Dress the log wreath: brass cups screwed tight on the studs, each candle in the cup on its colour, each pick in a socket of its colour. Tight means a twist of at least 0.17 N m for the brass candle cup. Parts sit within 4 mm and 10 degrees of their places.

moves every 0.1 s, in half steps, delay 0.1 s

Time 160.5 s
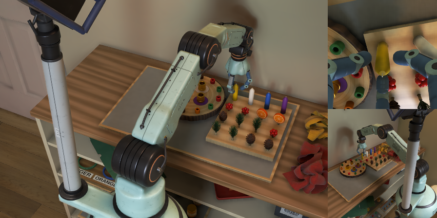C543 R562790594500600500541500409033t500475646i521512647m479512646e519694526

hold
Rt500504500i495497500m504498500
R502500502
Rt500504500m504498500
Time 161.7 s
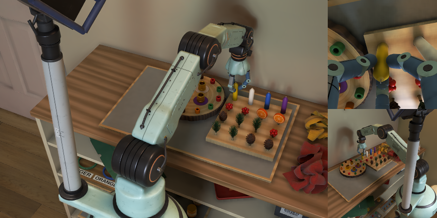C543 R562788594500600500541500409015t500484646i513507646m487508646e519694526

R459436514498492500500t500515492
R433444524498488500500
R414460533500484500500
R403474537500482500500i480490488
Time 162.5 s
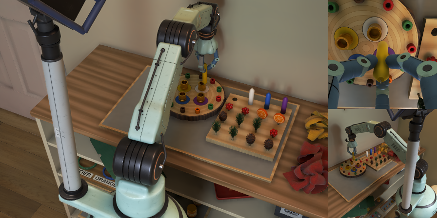C543 R529772606500600500559500419014t500484646i512506645m487508645e502684528

R408502534500482502500
R431516525500486502500
R461522516
R485516506502498500500
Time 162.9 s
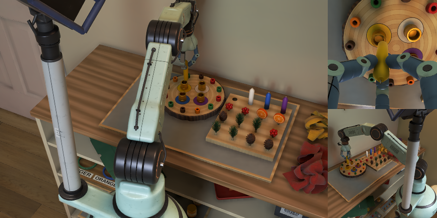C543 R512773613500600500568499426014t500484646i512506645m487508645e494685532

R496506501
hold
hold
R500508500t500518490i477489484m523486484
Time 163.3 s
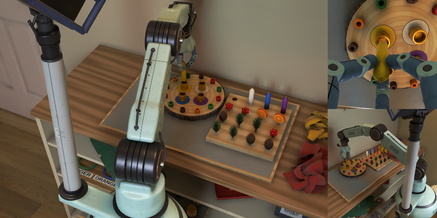C543 R511775613500600500568500427014t500484646i512506645m487508645e493686532

R502514500t500526484i468484474m531482475
R502518500t500526483i467483473m532481473
R500520500t500526483
R500524500m532480472
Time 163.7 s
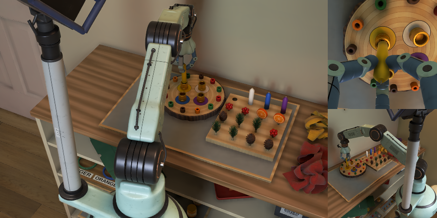C543 R511777613500600500568500427013t500485645i512507645m487508645e493687533

R500528500
R500532500
R500532500
R500532500
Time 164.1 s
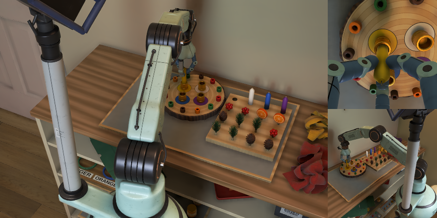C543 R511783614500600501568500427012t500486645i512507645m487508645e493689534

R498542500i468481473m533481473
R498542500
hold
hold
R498520500t500513493i482490489m518489489
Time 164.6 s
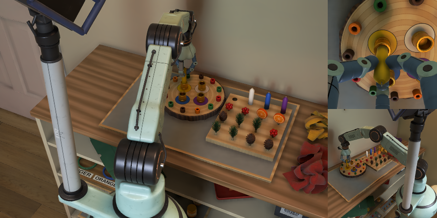C543 R511783614501600502568501427012t500486644i512506644m488508644e493689534

R498504500t500501500i499500500m501500500
R498500502t500499500i501501500m499501500
R498498500
R500488500
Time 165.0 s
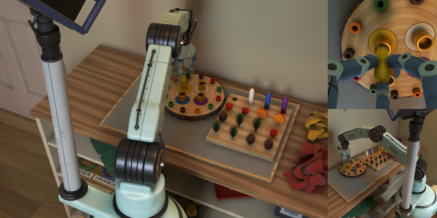C543 R511783614500600501568500427017t500484645i514508645m486509645e493689534

R500472500
R500458500i498499499m502499499
R500452500
R500456500t500501499m502498499
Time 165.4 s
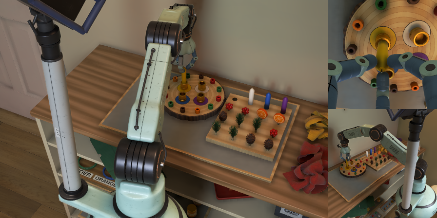C543 R511776613500600501568500427016t500484645i513508645m486509645e493687533

R500470500t500499501i503502501m498500501
R500486500t500497502i504502502m497501502
Rt500496502i504503502m496502502
Ri503502501
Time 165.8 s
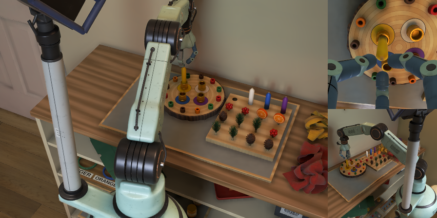C543 R511770614500600501568500427019t500482646i515509646m485509645e493684531

hold
Rt500504501i497498501m503498501
hold
Rt500505500m504498500
Rt500505500i495497500m505497500
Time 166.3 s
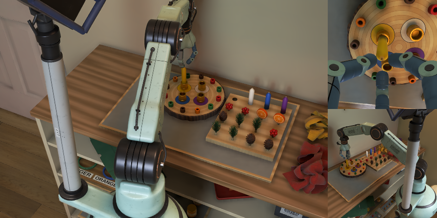C543 R511770614500600500568500427017t500484647i515508647m485508647e493684531

Rt500505498i494496497m506497497
Rt500514493i482489489m518490489
Rt500505498i493496497m506497497
Rt500510495i487493492m512493493
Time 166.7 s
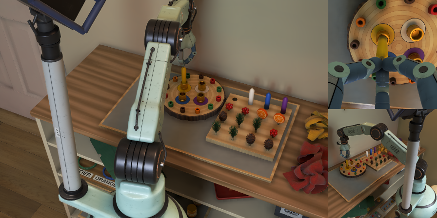C543 R511770614500600500568500427000t500492644i506503643m494503643e493684531

Rt500504498i494497497m505497497
Rt500498501i502501501m497502502
Rt500496502i504503503m496502503
Rm497502503
R500510500
R500522500
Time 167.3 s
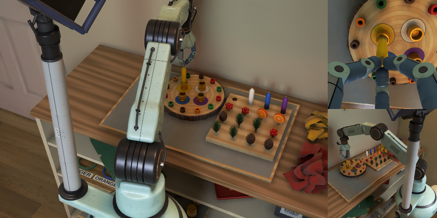C543 R511770614500600500568500427005t500489646i509505646m491505646e493684531

R500526500
R500526500
R500526500
R500526500
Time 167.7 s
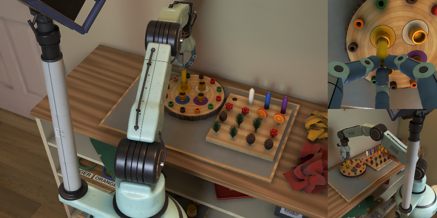C543 R511775613500600500568500427007t500489646i510506647m490506647e493686532

R500532500
R500538500
R500538500
R500536500496500501500t500503499i494497497m505497498
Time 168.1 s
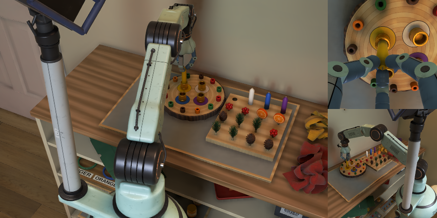C543 R511777613501600502568501427009t500488646i512507647m489506646e493687533

Rt500505498i492495496m507496497
hold
R500532500t500505498
R500520500
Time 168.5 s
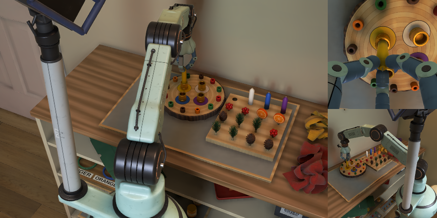C543 R511777613500600501568501427009t500488646i512506646m489506646e493687533

R500504500
R500488502
R500474502
R500464500i493497497
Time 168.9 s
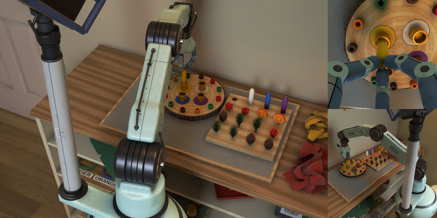C543 R511775614500600500568500427003t500490645i508504645m492505645e493687533

R500466500t500502499m504498498
R500480500t500503499i495498498m505497498
R500492500t500504499i494497497m506497497
Rt500497502i503502502m497502502
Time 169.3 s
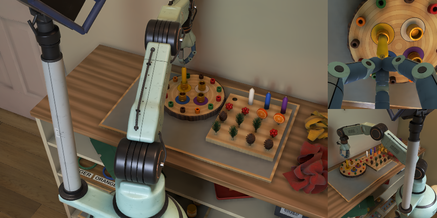C543 R511769613500600500568500427000t500491645i507503644m494504645e493685531

hold
R502500498t500491502i508505502m492505502
R513488494500502500500t500486501i513508501m487508501
R530478487500504500500t500488500
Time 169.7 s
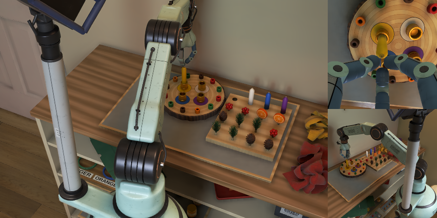C543 R511769613500600500568500427011t500485647i512506646m489507647e493684531

R561484475500508500500
R587498463500512500500
R596510459500514500500
R598514459500514500500
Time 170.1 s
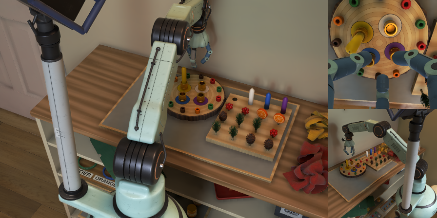C543 R526766607500600500562500422032t500476647i521512647m479512647e498682528

R598518459500512500500
R597518461500512500500
R597518461500512498500
R598518459498512498500
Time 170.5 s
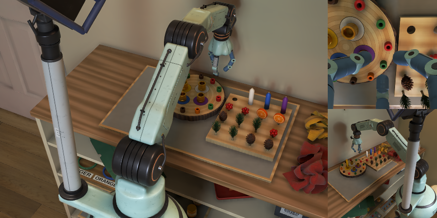C543 R548770598499600500554501416033t500476647i521512647m479513647e509682524

R596518459498512500500
R597520461500512500500
R600520459500512498500
R598522459500512498500
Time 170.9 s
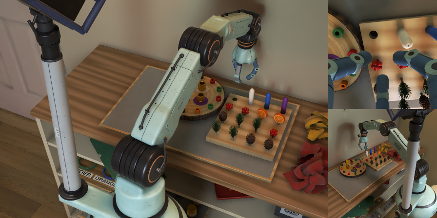C543 R569774589500600500546500411033t500476647i521512647m479513647e519687521

R595526461500512500500
R589534464500510500500
R563548474500508498500
R535556483
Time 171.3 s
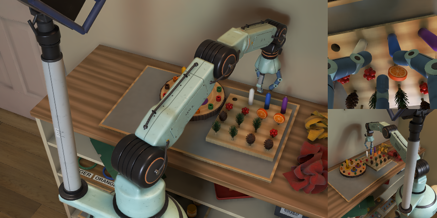C543 R587779581499600500540500408033t500476647i521512647m479513647e531697519

R515552492
R504540499
R500524502
hold
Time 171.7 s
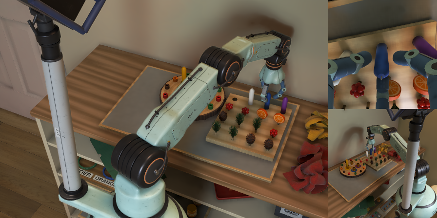C543 R592791579500600500538500407033t500476647i521512647m479513647e534704519

hold
hold
R498500498t500505500i495497500m505497500
hold
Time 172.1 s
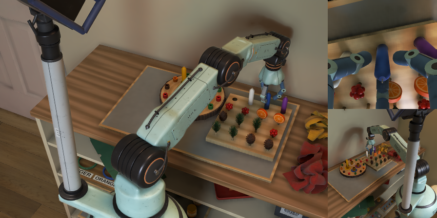C543 R592791579500600500538500408033t500476647i521512647m479513647e534704519

R498500500t500505500m505497500
Rt500505500i495497500m505497500
Rt500505500i495497500m505497500
Rt500505500i495497500m505497500
